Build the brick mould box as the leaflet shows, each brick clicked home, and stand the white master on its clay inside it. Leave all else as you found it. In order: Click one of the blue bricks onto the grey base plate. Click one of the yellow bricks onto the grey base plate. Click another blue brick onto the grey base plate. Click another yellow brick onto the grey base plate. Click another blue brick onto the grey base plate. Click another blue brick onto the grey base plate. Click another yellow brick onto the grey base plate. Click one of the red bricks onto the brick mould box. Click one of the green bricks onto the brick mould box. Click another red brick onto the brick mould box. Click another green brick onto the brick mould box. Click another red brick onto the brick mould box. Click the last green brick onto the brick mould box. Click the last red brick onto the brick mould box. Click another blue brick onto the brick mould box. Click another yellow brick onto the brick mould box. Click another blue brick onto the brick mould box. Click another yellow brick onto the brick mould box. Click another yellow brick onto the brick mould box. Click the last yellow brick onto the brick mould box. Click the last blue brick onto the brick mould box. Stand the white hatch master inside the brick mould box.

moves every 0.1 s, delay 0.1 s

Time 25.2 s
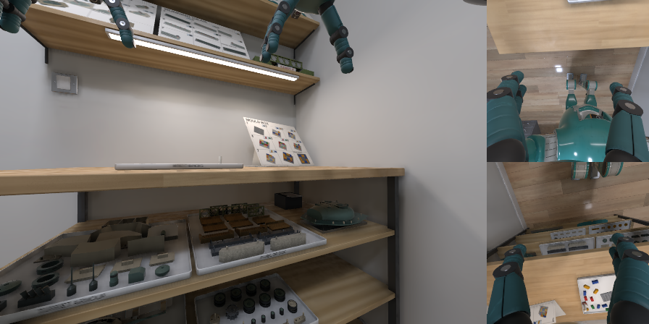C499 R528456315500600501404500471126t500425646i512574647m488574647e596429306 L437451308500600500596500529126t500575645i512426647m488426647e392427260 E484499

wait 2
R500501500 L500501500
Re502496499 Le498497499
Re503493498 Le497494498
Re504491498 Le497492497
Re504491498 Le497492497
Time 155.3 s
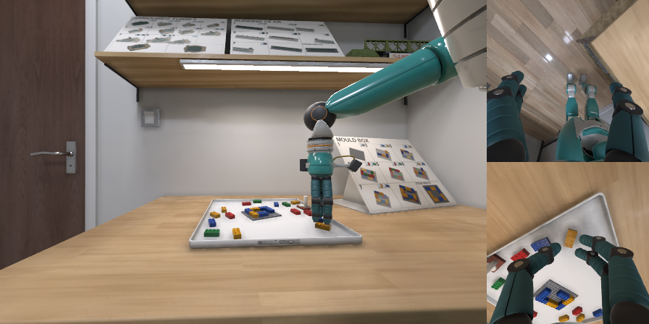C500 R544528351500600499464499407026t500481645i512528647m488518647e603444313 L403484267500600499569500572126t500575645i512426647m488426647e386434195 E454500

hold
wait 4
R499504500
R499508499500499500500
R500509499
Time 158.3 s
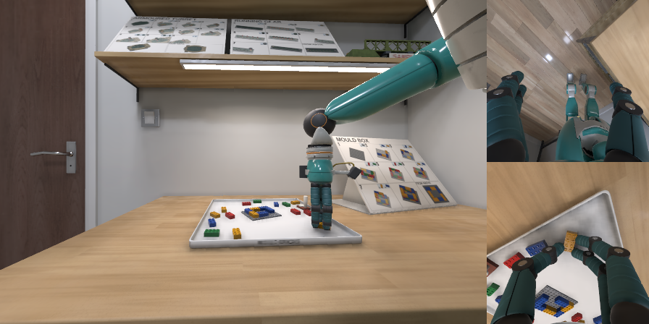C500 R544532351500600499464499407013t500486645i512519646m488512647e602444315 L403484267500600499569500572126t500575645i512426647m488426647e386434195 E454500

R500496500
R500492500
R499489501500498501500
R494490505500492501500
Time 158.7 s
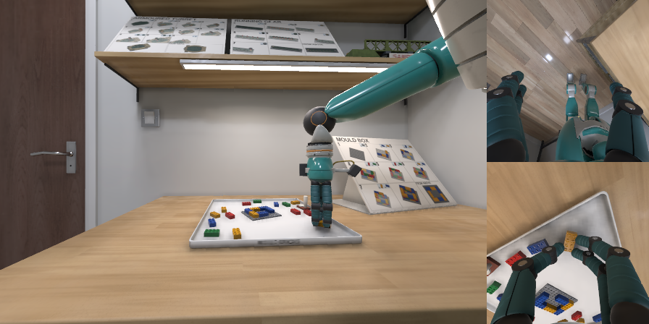C500 R544529351500600499465499406013t500486645i512519646m488512647e603444314 L403484267500600499569500572126t500575645i512426647m488426647e386434195 E454500

R488494510500486500500
R481498515499478500500
R476500519499471500500
R473500522500467500500
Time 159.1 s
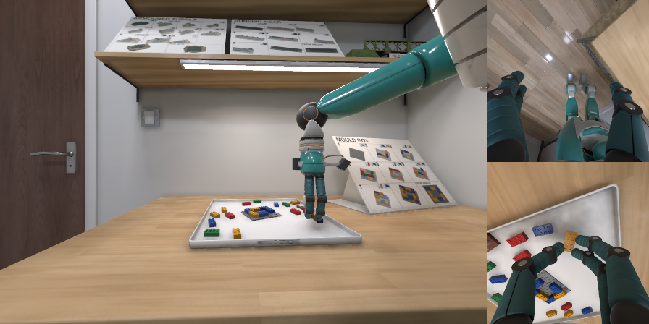C500 R537527356500600498491498400013t500486645i512519646m488512647e597446322 L403484267500600499569500572126t500575645i512426647m488426647e386434195 E454500

R472500522501465500500
R472501522501465500500
R473501522500466500500
R476500519500470500500
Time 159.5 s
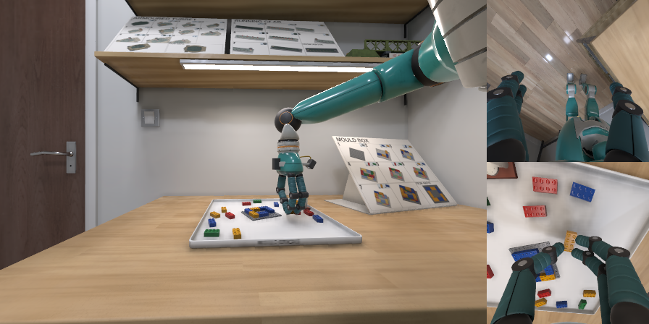C500 R525527366501600499541498409013t500486645i512519646m488512647e587450333 L403484267500600499569500572126t500575645i512426647m488426647e386434195 E454500

R480500515500476500500
R487500510501484501500
R494501505501492501500
Ri500498500
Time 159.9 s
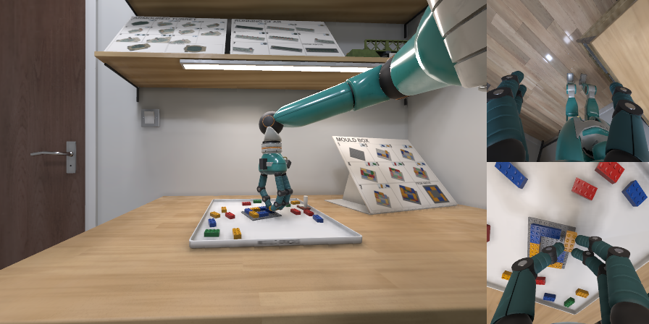C500 R518527372501600499568499426013t500486645i512519646m488512647e581452337 L403484267500600499570500572126t500575645i512426647m488426647e386434195 E454500

R500500500
R500500500500500500500
hold
hold
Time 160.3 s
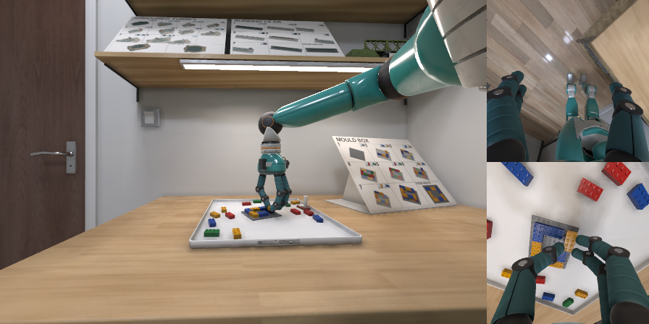C500 R518527372501600499568499427013t500486645i512520646m488512647e581452337 L403484267500600499569500572126t500575645i512426647m488426647e386434195 E454500

R498500501500502500500
R497501502500504500500
R497504501
R499506500
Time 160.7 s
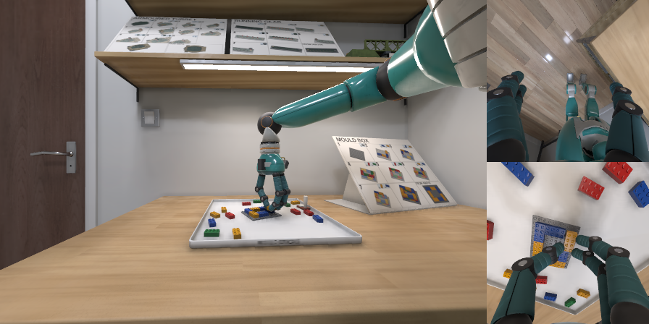C500 R517528372501600499566499425013t500486645i512520646m488512647e580452338 L403484267500600499569500572126t500575645i512426647m488426647e386434195 E454500

R500506500
R500505500
R500503500
hold
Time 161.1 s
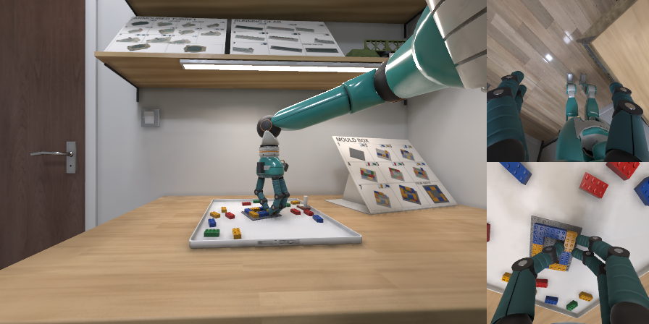C500 R517530372501600499566499425013t500486645i512520646m488512647e580453338 L403484267500600499569500572126t500575645i512426647m488426647e386434195 E454500

hold
Rt500506498
R499501501500499500500t500505499i500498500m500494498
R499503501i500499500
R499503500t500504498
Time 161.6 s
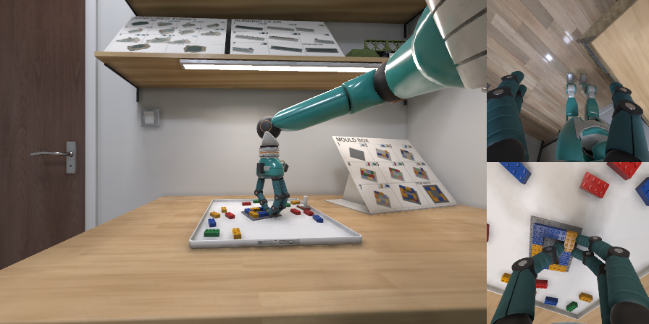C500 R516530373501600499566499425013t500486646i512520647m488512647e580453339 L403484267500600499569500572126t500575645i512426647m488426647e386434195 E454500

R500501500t500504498
R500499500m500495498
R500498500500501500500
R500499500500502500500
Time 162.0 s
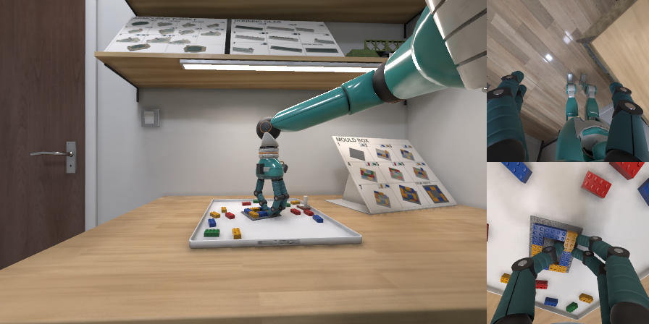C500 R516530373501600499566499425014t500486646i512520647m488512647e580453339 L403484267500600499569500572126t500575645i512426647m488426647e386434195 E454500

R500502500
R500503500t500504499
R500501500
R501498500500499500500
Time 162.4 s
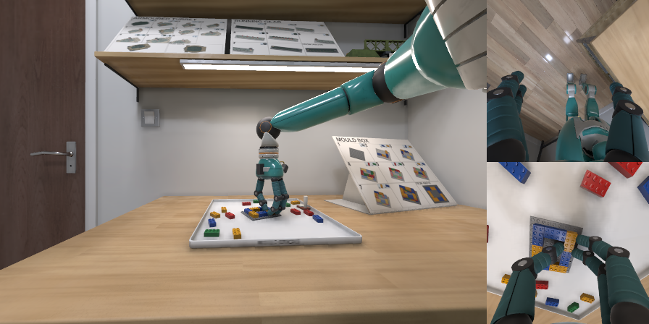C500 R516531373501600499565499424014t500486646i512520647m488513647e580453339 L403484267500600500569500572126t500575645i512426647m488426647e386434195 E454500

Ri500499500
R502500499
hold
hold
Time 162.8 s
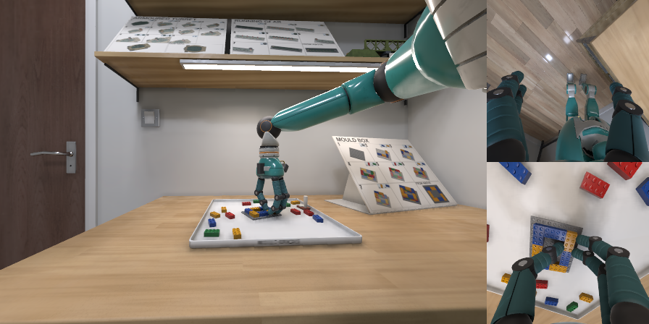C500 R517530372501600499566499425014t500486646i512520647m488513647e580453338 L403484267500600499569500572126t500575645i512426647m488426647e386434195 E454500

hold
Rt500502499m500497499
Rt500499500i500499500m500499500
Rt500498500i500502500m500502500
Rt500497500i500503500m500503500
Rt500497500i500504500m500504500
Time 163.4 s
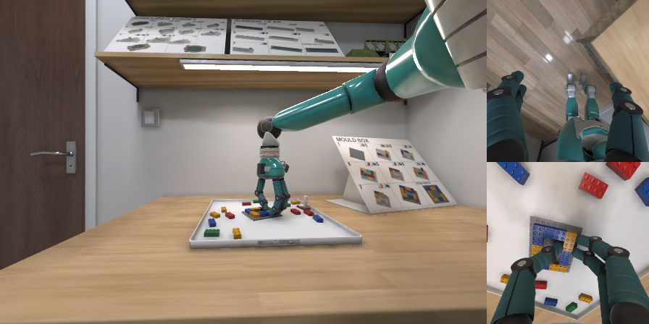C500 R517530372501600499566499425018t500483646i512522647m488515647e580453338 L403484267500600499569500572126t500575645i512426647m488426647e386434195 E454500

Ri500501500
Rt500497500i500498500m500504500
Rt500498500i500495500
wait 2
R500497500
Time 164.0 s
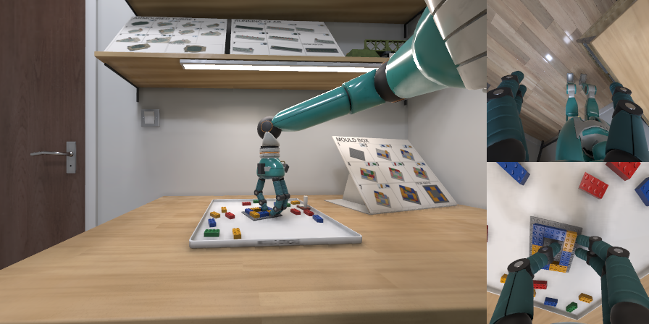C500 R517530372501600499566499425022t500480646i512519647m488519647e580453338 L403484267500600499569500572126t500575645i512426647m488426647e386434195 E454500

R500491501499500499500
R499490502497499497500
R498493504495498496500
R498496504496499496500
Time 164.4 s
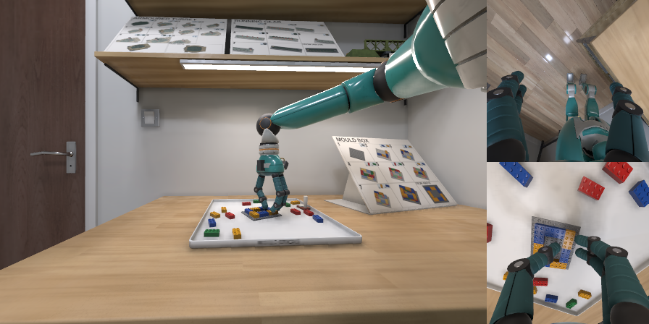C500 R517527373504600496566495425022t500480646i512518647m488519647e578453340 L403484267500600500569500572126t500575645i512426647m488426647e386434195 E454500

R499498503498500498500
hold
hold
hold
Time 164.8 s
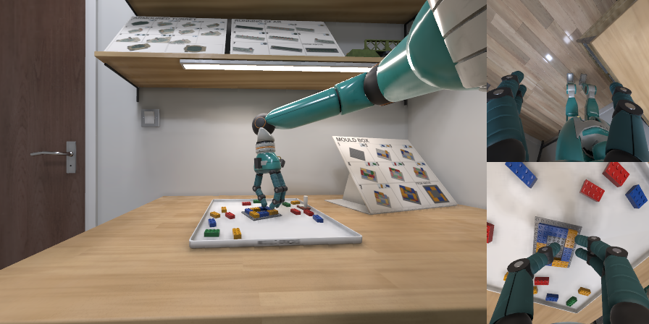C500 R516526374506600493567491426022t500480646i512518647m488519647e577454341 L403484267500600499569500572126t500575645i512426647m488426647e386434195 E454500

R498502504495498495500t500503499i500498499m500497499e485500507
R497504507491496491500t500509497i500493498m500493498e472505514
R496503506495496493500t500504499i500497499m500497499
R499505501500499495500t500509497i500493498m500493498
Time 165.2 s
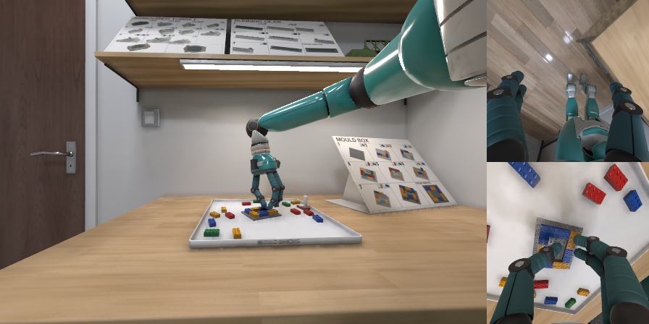C500 R515528376515598486568479430012t500486644i512514646m488515646e569455344 L403484267500600499569500572126t500575645i512426647m488426647e386434195 E454500

R500511499505500495500t500500501i500500501m500499500
R500519498506500494500t500505498i500496499m500495499
R500517499502500497500t500498501i500502501m500501501
R501518500497500503500t500502500i500500501m500499502
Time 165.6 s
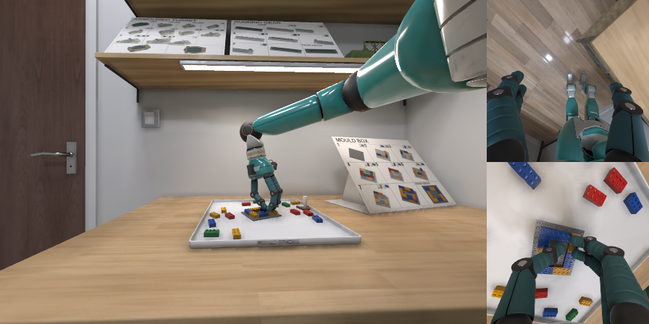C499 R516530375522597491567479429006t500489643i512511644m488512643e567456346 L403484267500600500569500572126t500575645i512426647m488426647e386434195 E454500

R501518501491500510500i500501501
R501514501487500513500t500502499i500500501m500499502
R499500502494500507500i500500502m500500502
R497485502503500501500
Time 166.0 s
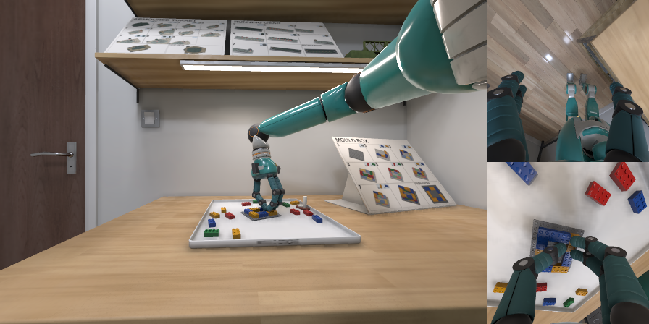C499 R516529376510597479569478432005t500490643i512512643m488511644e569457345 L403484267500600499569500572126t500575645i512426647m488426647e386434195 E454500

R500480494512500503500t500501500i500499502m500499501
R504484487517501507500t500494503i500502502m500503502
R504493489512501506500
R501498497504500503500t500495502
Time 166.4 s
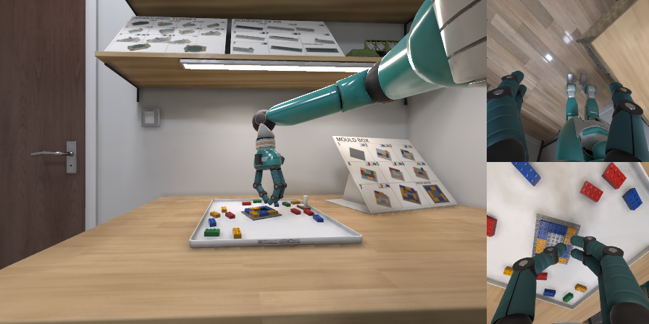C500 R517523372504600497570495428010t500486645i512513646m488513646e579452339 L403483267500600500570500572126t500575645i512426647m488426647e387434195 E454500

R498501501
Ri500501500
hold
hold
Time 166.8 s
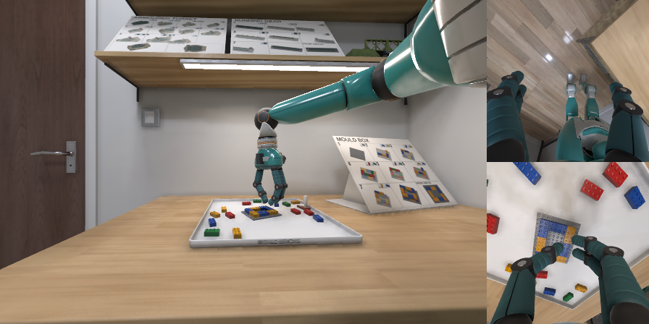C500 R516523372503600497570496429013t500485646i512514647m488514647e579452338 L403484267500600499569500572126t500575645i512426647m488426647e387434195 E454500

R501500500
hold
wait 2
R499501502500502500500t500496500i500504500m500504500
R496501507500504500500
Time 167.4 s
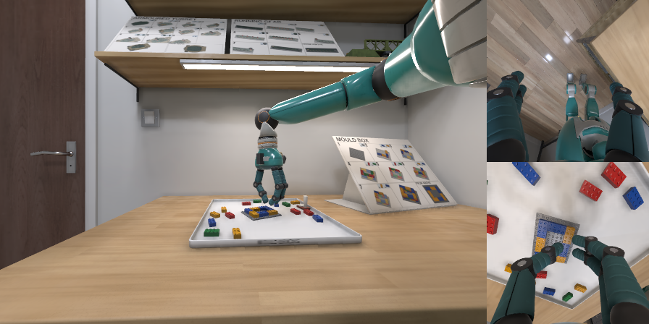C500 R516523373503600497569496428014t500484646i512515647m488515647e579452339 L403484267500600500569500572126t500575645i512426647m488426647e386434195 E454500

R489503519500510500500
R482504532501517501500m500502500
R476506542502522501500
R473507547502525500500e458511518
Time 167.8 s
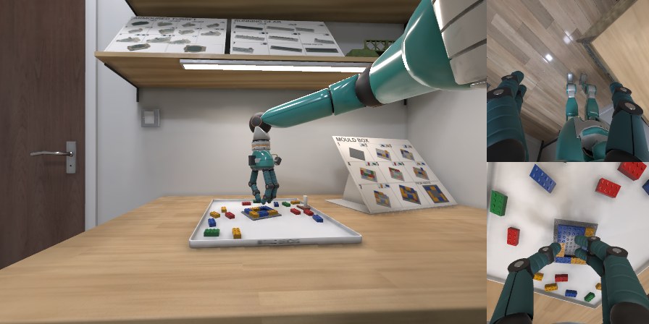C500 R509525385501600497551497414021t500481646i512518647m488518647e569456344 L403484267500600499569500572126t500575645i512426647m488426647e386434195 E454500

R474507543501524500500e455510516
R478504536502520500500
R487503524502513500500
R493500513502506501500
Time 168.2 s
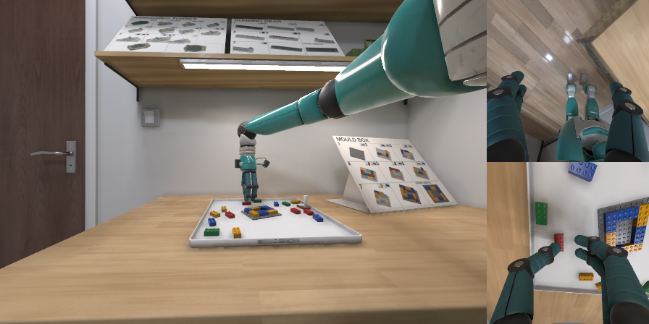C500 R500527401501600498524498403021t500481646i512518647m488518647e553459350 L403484267500600499570500572126t500575645i512426647m488426647e386434195 E454500

hold
hold
hold
R501503500
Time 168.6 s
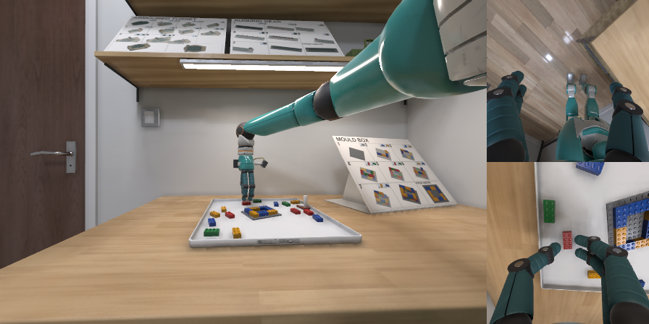C500 R499527402500600499522499402021t500481646i512518647m488518647e552460350 L403484267500600500569500572126t500575645i512426647m488426647e386434195 E454500

R501505500
R501508499
R500510499
R500510500
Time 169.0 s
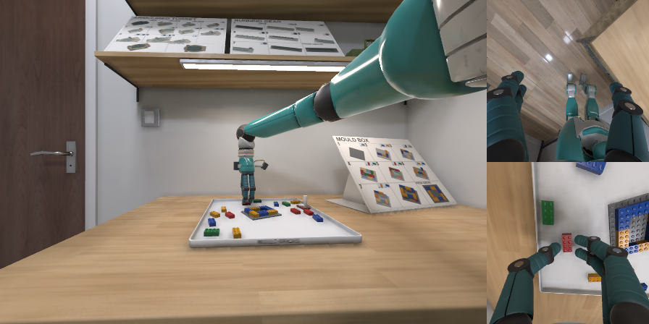C500 R500530402500600499522499403021t500481646i512518647m488518647e552461350 L403484267500600499569500572126t500575645i512426647m488426647e386434195 E454500

R500507500
hold
Rt500499500
R500503500
hold
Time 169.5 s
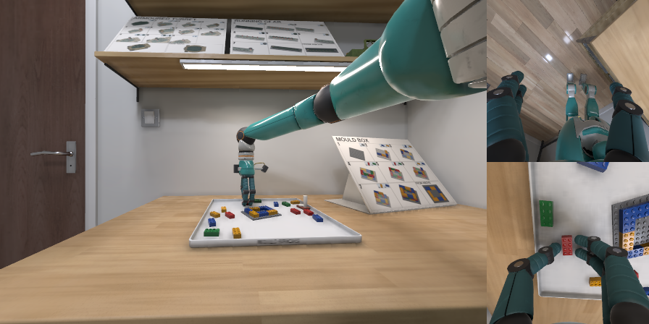C500 R500531402500600499522499403021t500481645i512518647m488519647e552461350 L403484267500600500569500572126t500575645i512426647m488426647e386434195 E454500

Rt500503500i500496500m500495500
R500502500t500504500i500495500
R500501500m500495500
Rt500504500i500495500m500495500
Rt500499500i500495500m500495500
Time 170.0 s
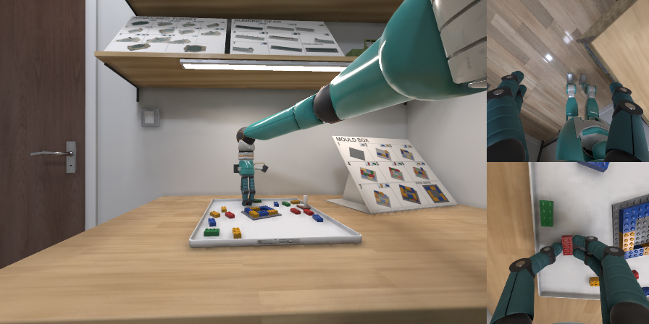C500 R500531402500600499522499403013t500484646i512514647m488514647e552461350 L403484267500600499569500572126t500575645i512426647m488426647e386434195 E454500

Rt500502499i500498499m500498499
Rt500506498i500497498m500496498
Rt500508497i500497498
hold
Ri500496499
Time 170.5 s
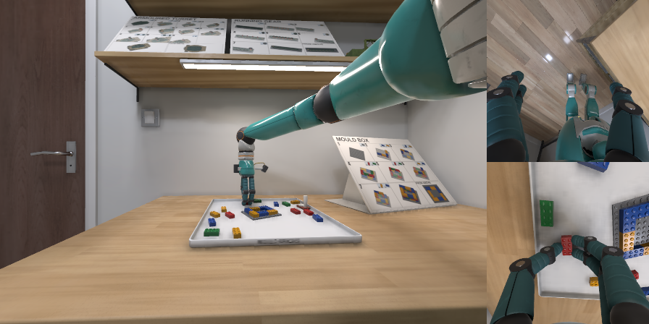C500 R500531402500600499522499403012t500484645i512513646m488513647e552461350 L403484267500600499569500572126t500575645i512426647m488426647e386434195 E454500

Rt500506498m500496498
hold
hold
R500498500
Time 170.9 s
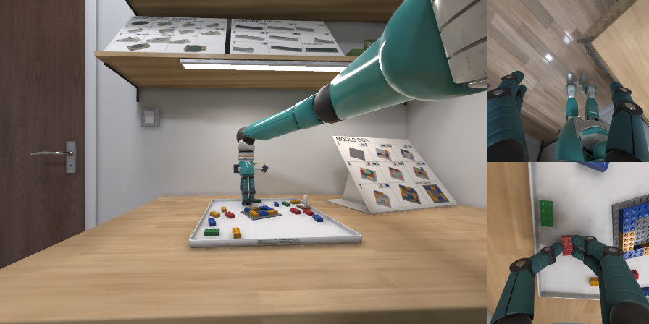C500 R500531402500600499522499403012t500484645i512513646m488513646e552462350 L403484267500600500569500572126t500575645i512426647m488426647e386434195 E454500

R500495500
R500490500
R501488499500502500500
R503491496500508500500
